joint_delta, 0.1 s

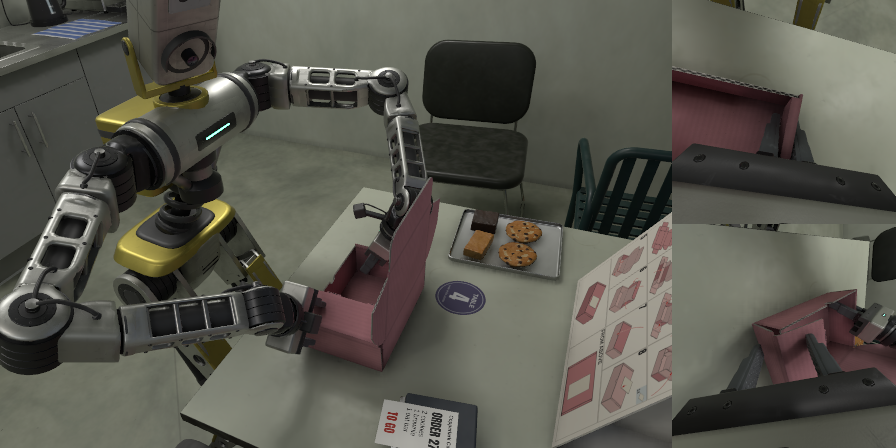R joints 77 64 -100 115 -70 44 -147, 365 -136 829, -1 66 -75, -2 75 66, 59. L joints 88 24 -117 85 -63 77 -127, 366 109 777, -48 -2 -88, -2 100 -1, 13. Torso joints 357. Base. Camera 737 -702 1521, -39 72 -58, 89 45 -6

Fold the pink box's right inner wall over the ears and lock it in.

R529449474505411513614496 L464478496435532538458499 T498 B500500500
